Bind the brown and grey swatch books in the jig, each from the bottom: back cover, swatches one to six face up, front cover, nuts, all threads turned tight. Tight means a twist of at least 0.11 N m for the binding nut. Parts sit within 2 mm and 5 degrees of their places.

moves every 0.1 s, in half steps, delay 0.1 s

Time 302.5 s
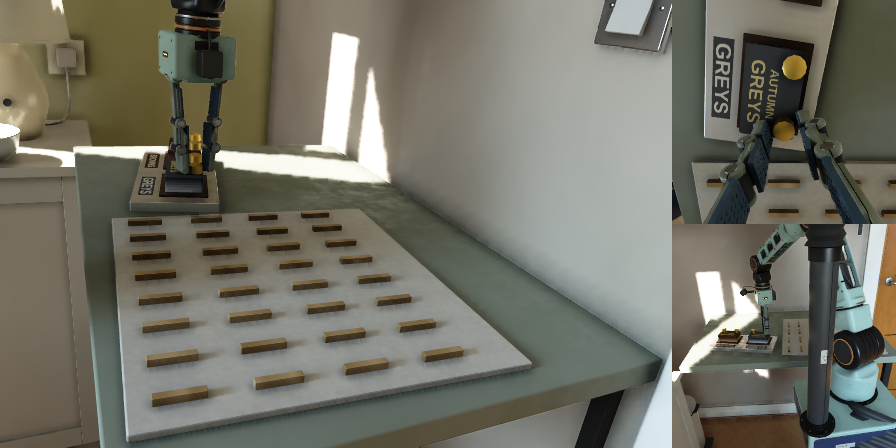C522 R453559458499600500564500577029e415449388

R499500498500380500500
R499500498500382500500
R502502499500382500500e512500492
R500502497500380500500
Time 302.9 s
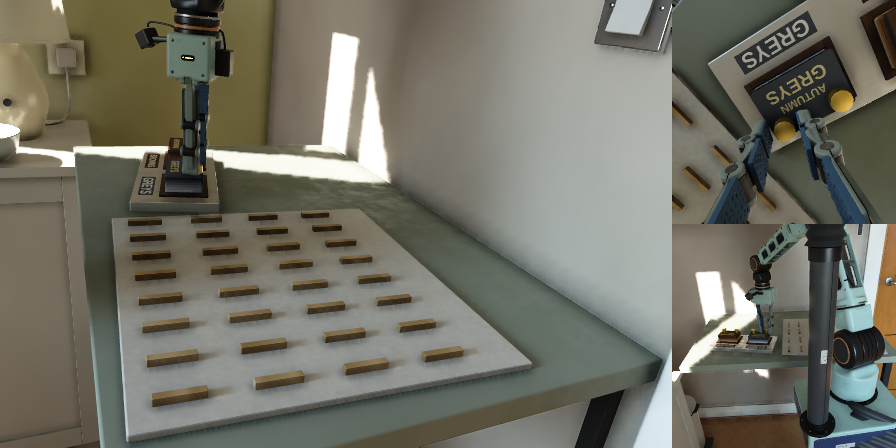C522 R452559458500600500491500600029e417449387

R499500498501388502486
R500500500501432502500
R500500500500478500500
R500500500
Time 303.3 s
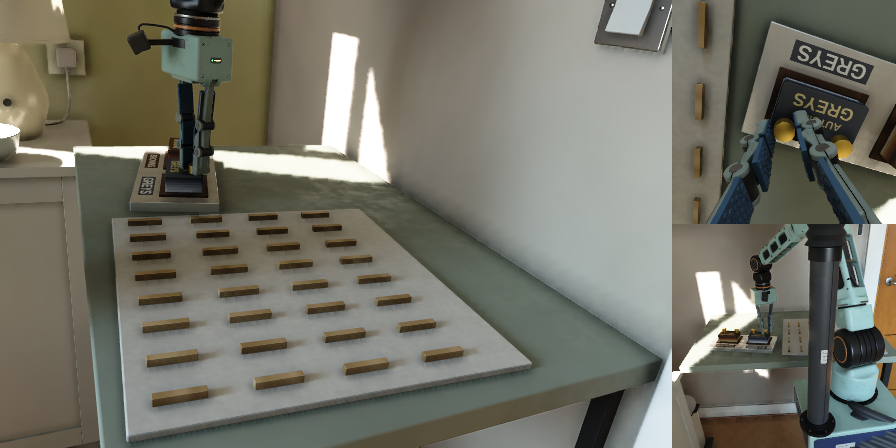C522 R452559457499600500426500567020e420450385

R500500500500500500500
R500500500500500500494
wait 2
R498500501500550500492
R497502503500598500500
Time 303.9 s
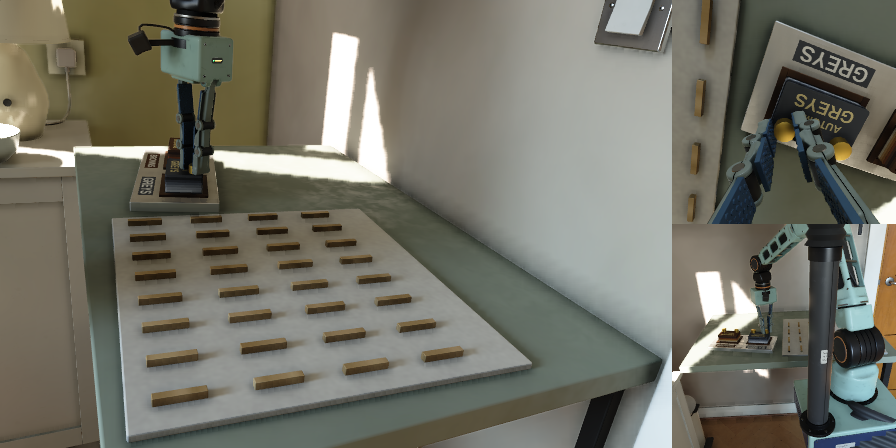C522 R452559457499600500435500576019e420450385

R497502503500616500500
R498500504500616500500
R498500504500618500500
R500500503499618498500
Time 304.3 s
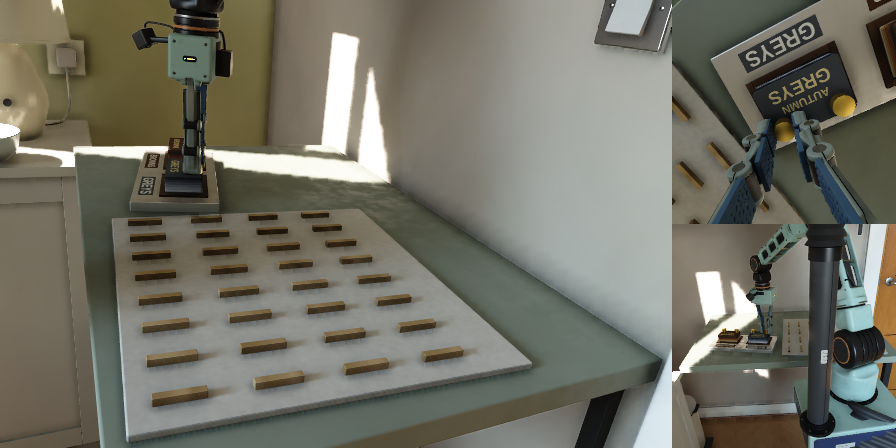C522 R452559458500600500518500598019e416449387

R501500502498616501500e480502517
R503500503498616501500
R503500503499618498500
R503502500499616498500
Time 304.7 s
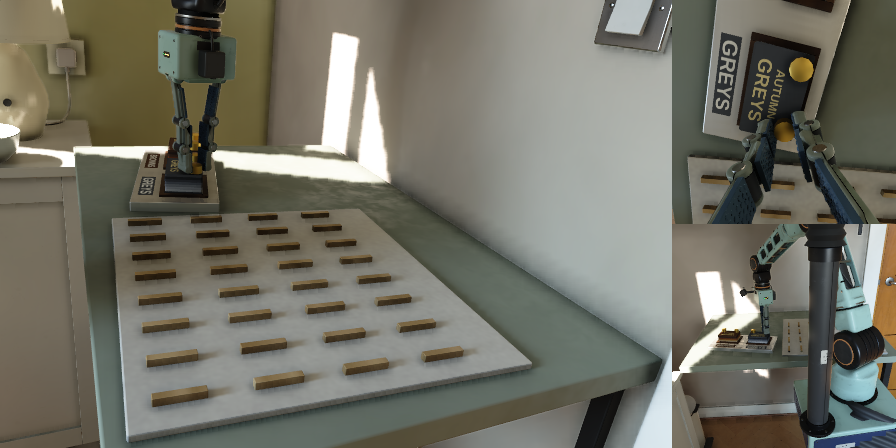C522 R452559458499600500581501558019e413449390

R503502500500616500500
R503500500498616501500
R503500500498616501500
R503502497500618500500
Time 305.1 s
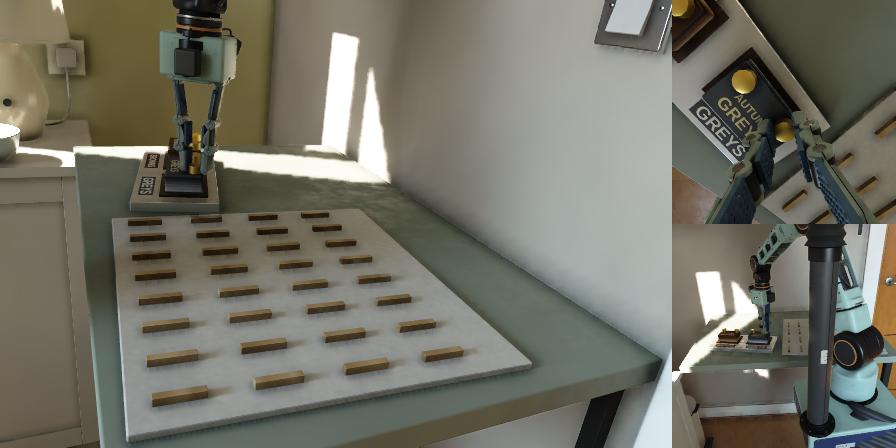C522 R453559458499600500597501474019e410450392

R503502497499618498500
R503502497497618500500
R503502497498618501500
R502502496500616500500e478502514
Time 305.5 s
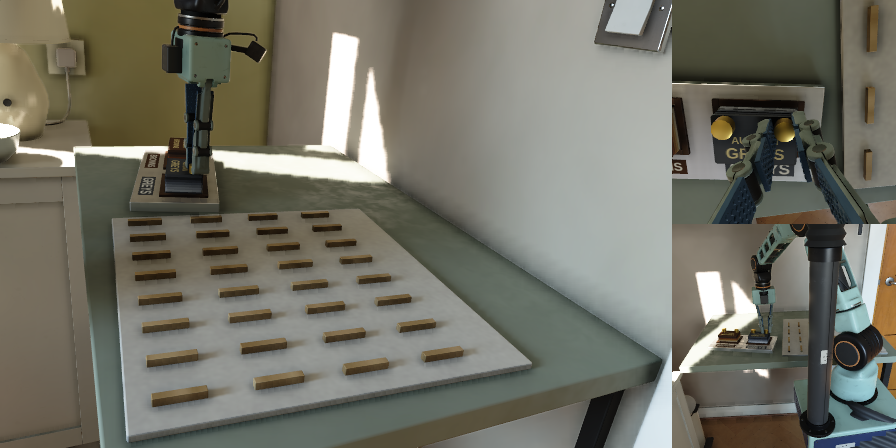C522 R454559458499600500530500405019e406450394

R500502497499616498500
R500502497497618500500
R500502497498618501500
R499502496497614500500
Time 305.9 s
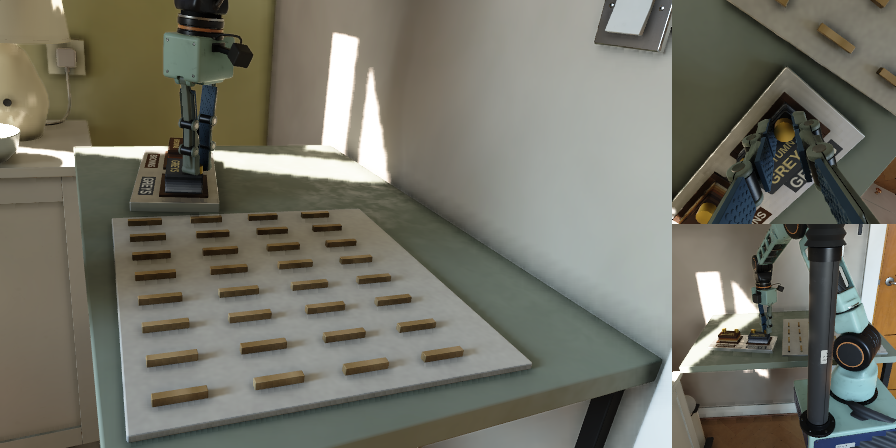C522 R454559457499600500455500411019e403450397

R499502496497604500500
R499502498500590500500
R498502501500586500500
R498500501497584500500
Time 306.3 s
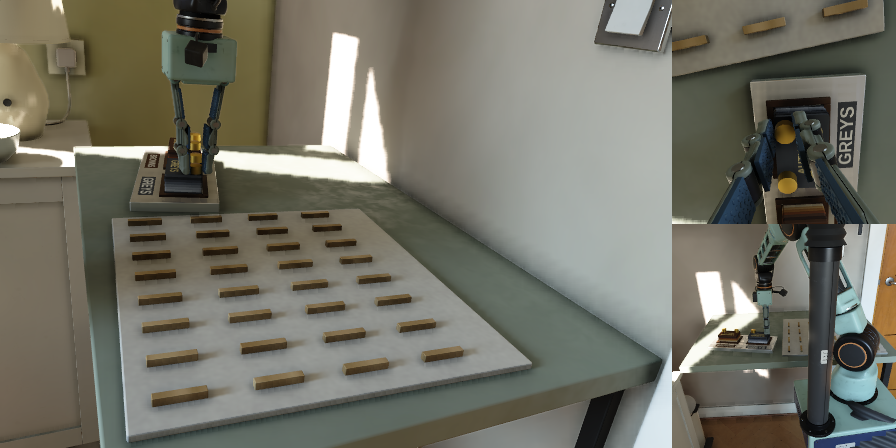C522 R453560457500600501406500465020e399451398

R498500501497584500500
R498500501500580500500
R500500500500550500500e485506510
hold
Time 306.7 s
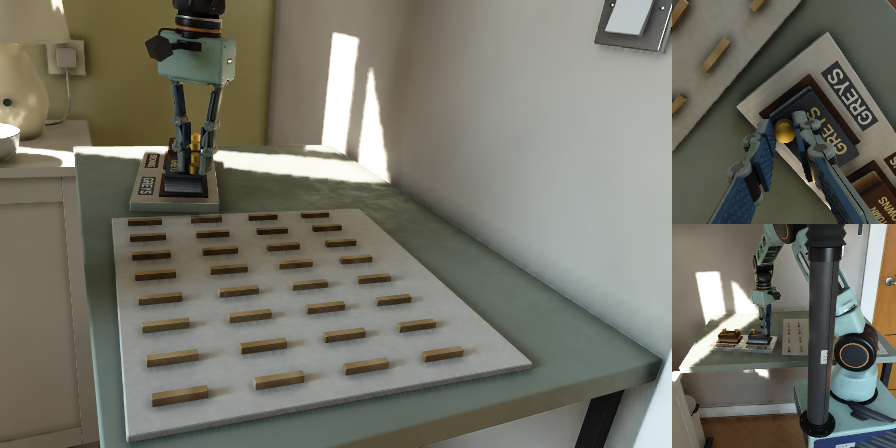C522 R453559457500600500402499521020e396452401

R501500502500504500500
hold
R500500500500500500510
R500500500500500500509
hold
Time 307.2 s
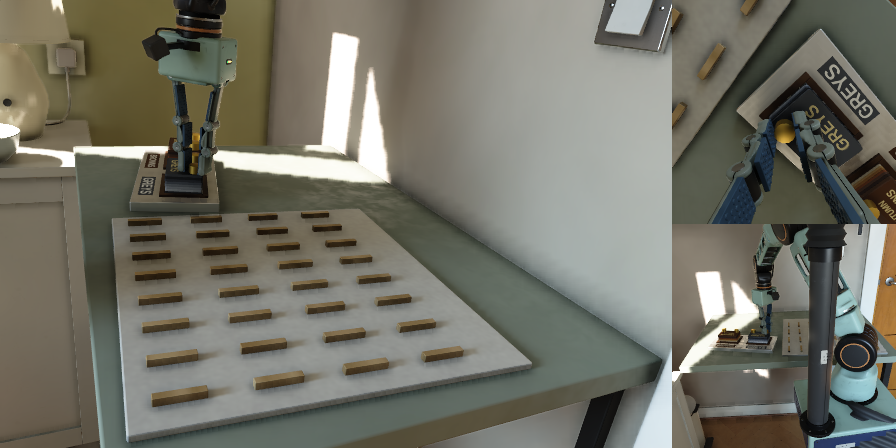C522 R453559457499600500403499525020e395452402

hold
hold
hold
hold
hold
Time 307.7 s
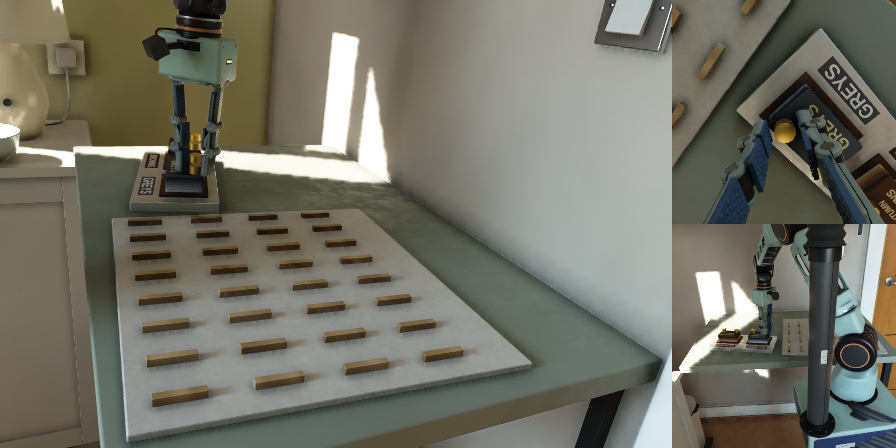C522 R453559457499600500403499525029e395452402

R500500500500492500500
R500500500500450500500
R502500499502406499500
R504500499502386499500
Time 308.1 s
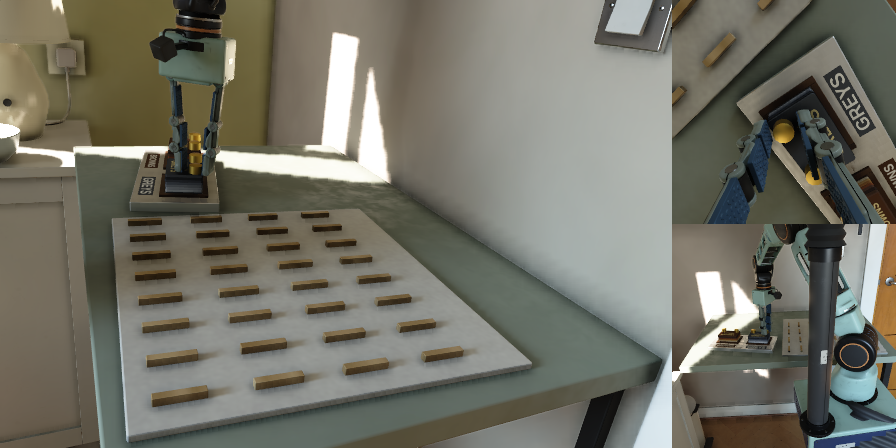C522 R453559457499600500401499489029e397451400

R503500500502382499500
R501498502502382499500
R501498502501380502500
R501500502501382502500
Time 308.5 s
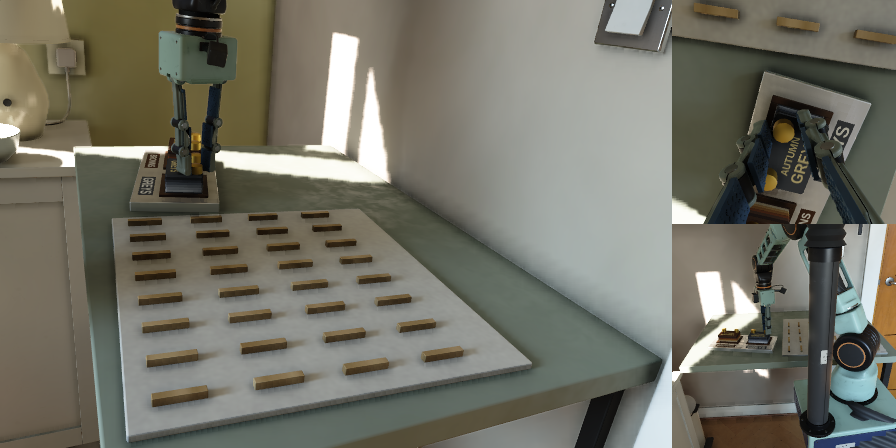C522 R453559457500600500447500415029e402450397

R501500504502380499500
R500500503502380499500
R500500503500382500500
R500500503501382502500
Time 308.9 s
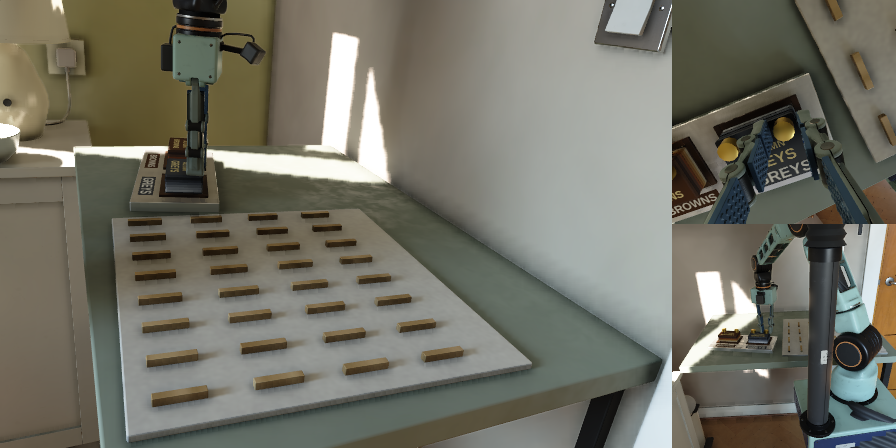C522 R453560458500600500533500405029e406450394

R500500503501380502500
R498500501502380499500
R497500503502390499484
R498500501500432500500
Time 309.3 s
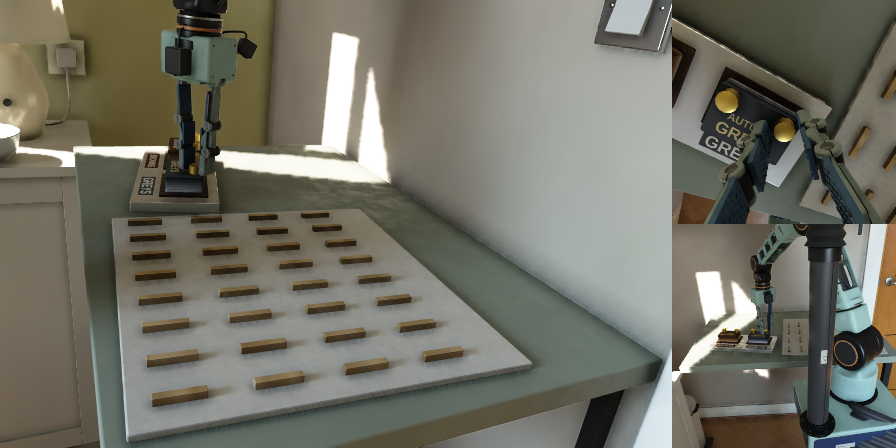C522 R453560458500600500590500457029e409449392

hold
hold
R500500500500500500500
hold
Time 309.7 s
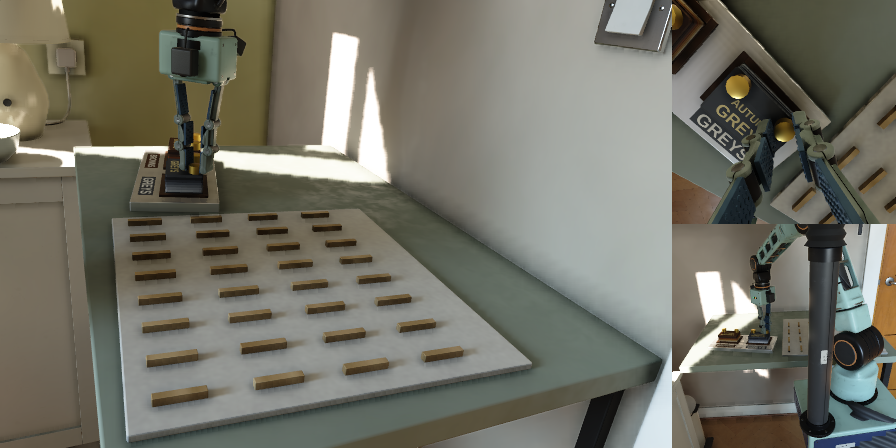C522 R453559458500600500597500475020e410449392

R500500500500500500490
hold
hold
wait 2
R500500500500540500500
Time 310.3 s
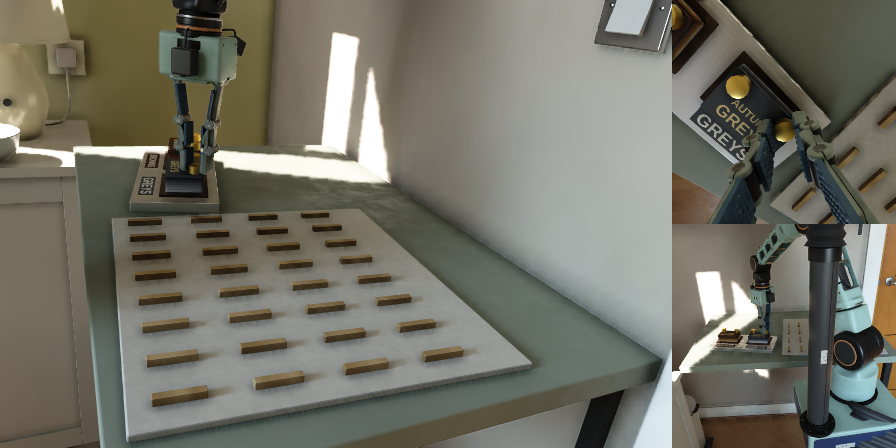C522 R453559458500600500597500475020e410449392

R500502500500578500500e485500510
R502502499500592500500
R500502497500594500500
R500502497498596501500
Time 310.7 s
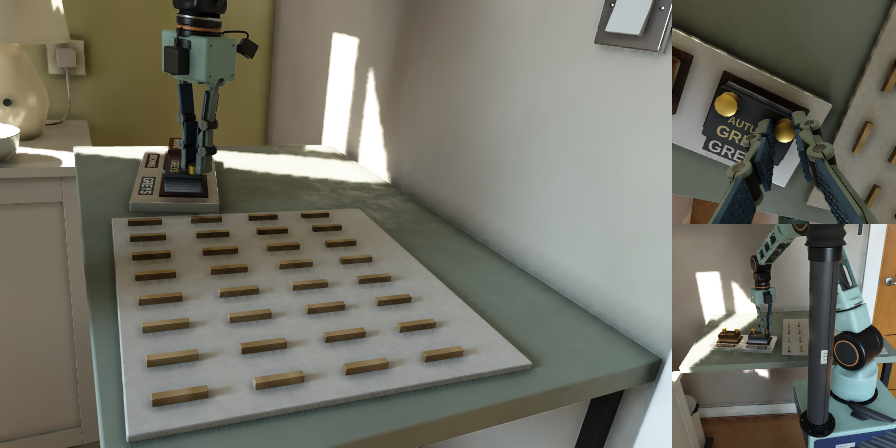C522 R453559458500600500576500435020e408449393

R500502497498596501500
R503500497498594501500
R503500497500592500500
R500500497499590498500
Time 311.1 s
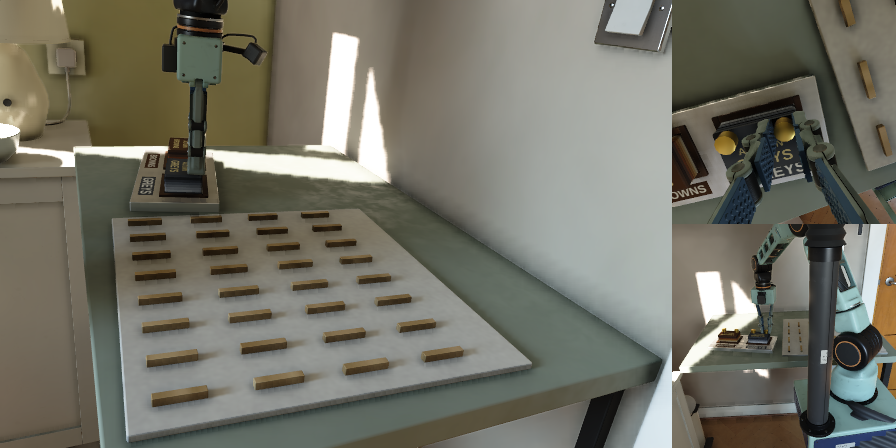C522 R453560458499600500507500400020e405450395

R500500497499588498500e481502511
R500500497498586501500
R499500498498584501500
R499500498497584500500
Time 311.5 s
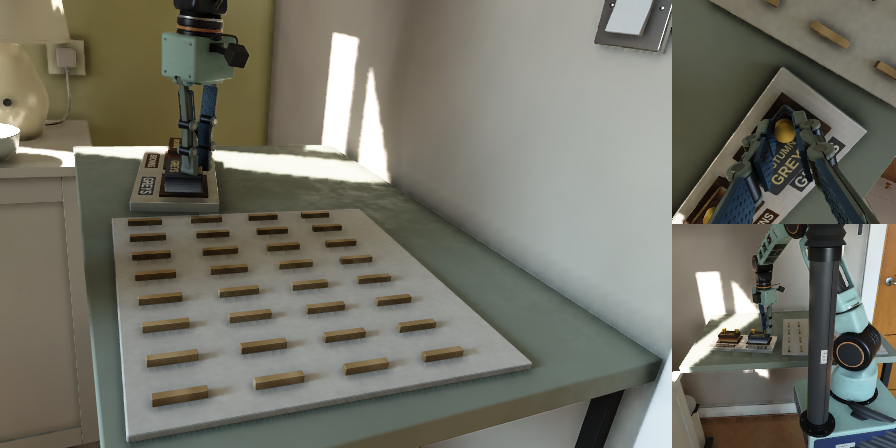C522 R453560457499600500452500413020e402450397

R499500498499578498500
R499500498500550500500
hold
hold
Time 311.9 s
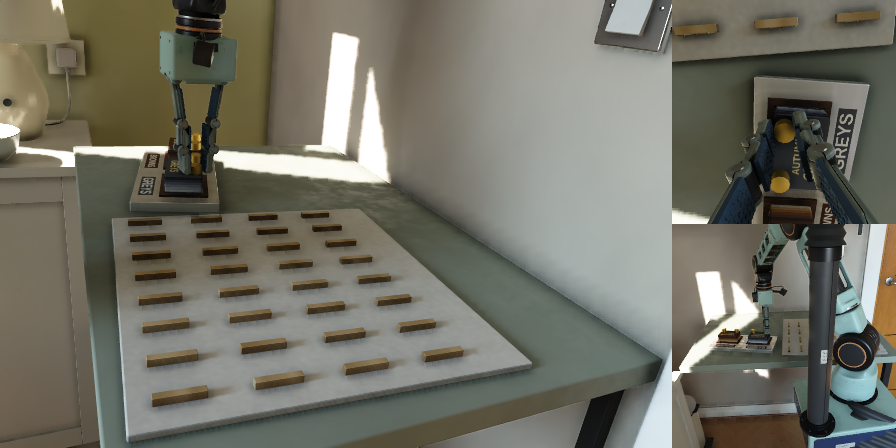C522 R453560457500600500415500448020e400450398

R500500500500502500510
R500500500500502500509
hold
hold
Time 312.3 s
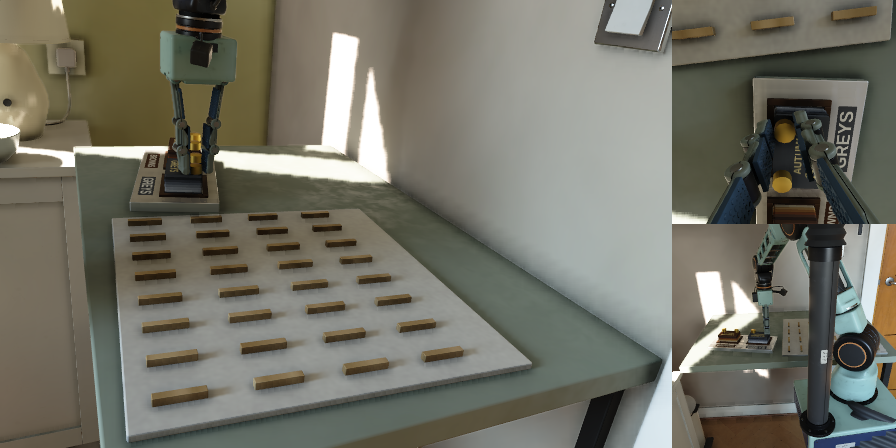C522 R453560457500600500414500449027e400450398

R500498500
R500488500
R500472500500500500540
R499454498500500500540
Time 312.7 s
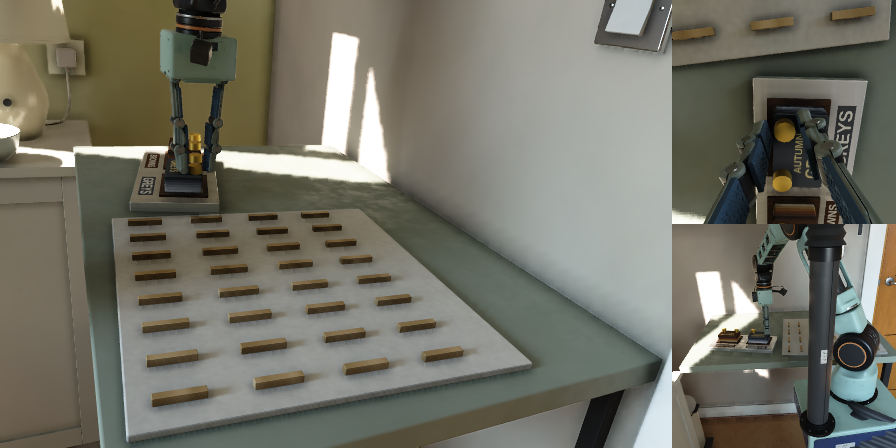C522 R453558457500600500414500449029e399450397

R499440496500500500540
R493430485500500500540
R485430476498500501540
R484446475498500501529
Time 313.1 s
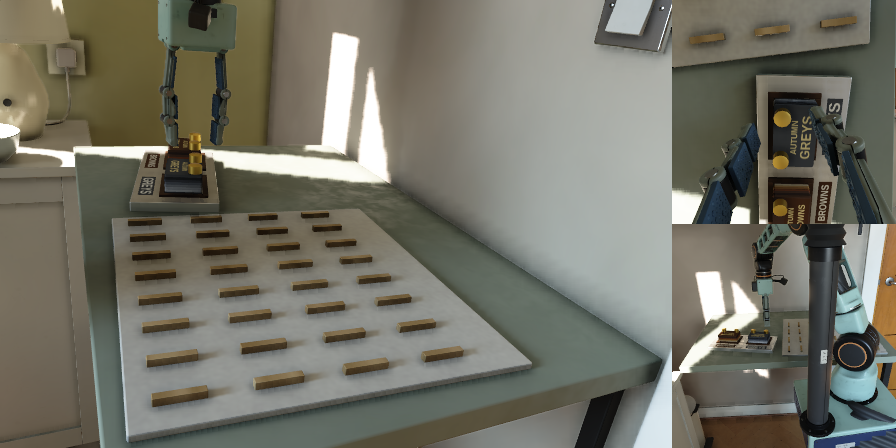C522 R452546455500600500414500449061e398447391

R486468478
R491486487
hold
hold
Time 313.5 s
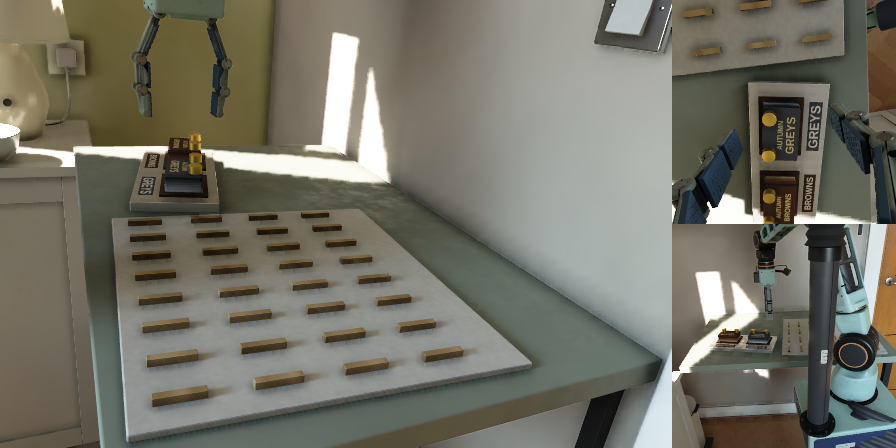C522 R449538451500600500414500449090e397444384

hold
hold
hold
hold
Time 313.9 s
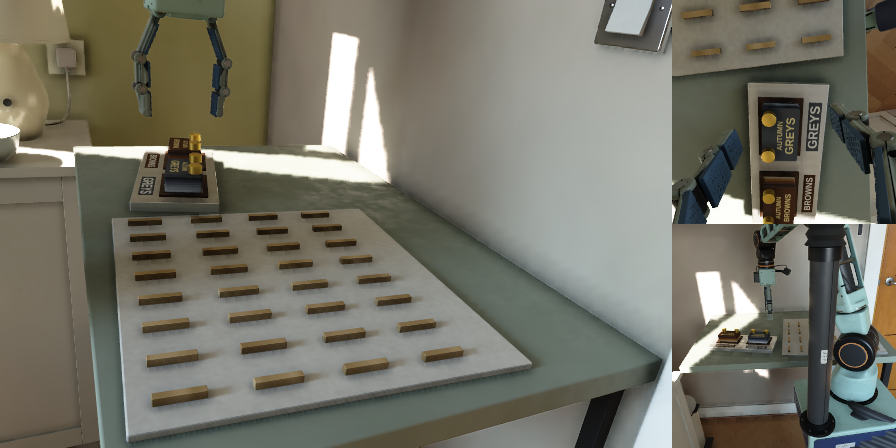C522 R449538451499600500414499449090e397444384

hold
hold
hold
hold
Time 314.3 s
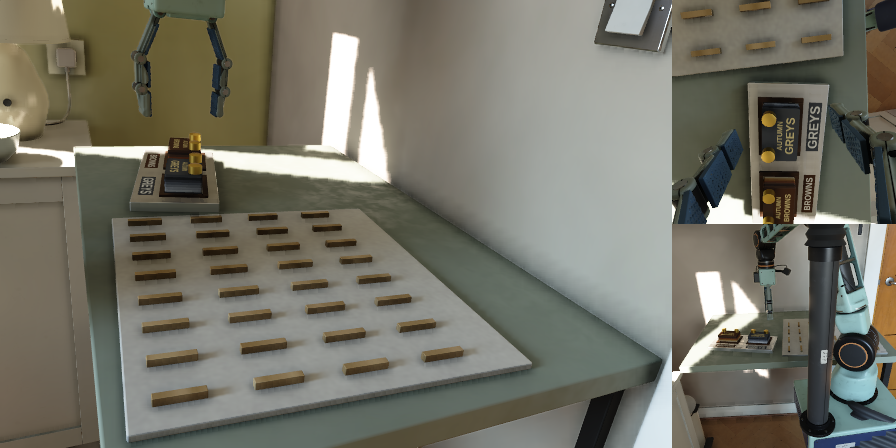C522 R449538451499600500414499449090e397444384

hold
hold
hold
hold
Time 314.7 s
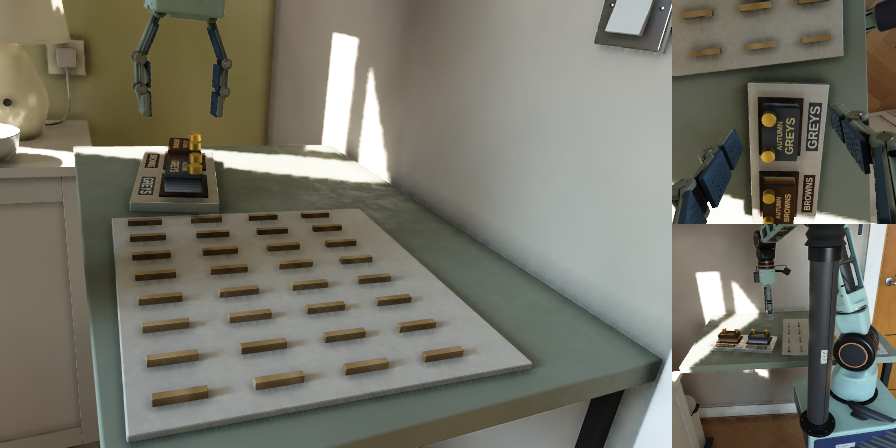C522 R449538451499600500414499449090e397444384

done
